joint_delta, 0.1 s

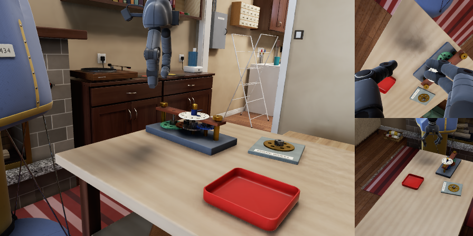R joints 137 33 -125 114 -68 32 71, 684 -173 206, 0 0 -100, -9 100 0, 66, tips 0 -53 177, 15 36 165, -15 36 165. Torso joints 512. Camera 845 -823 278, -15 95 -26, 98 17 4

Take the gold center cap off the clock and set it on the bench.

R492489502489504499483481t500512490i500490495m500490495
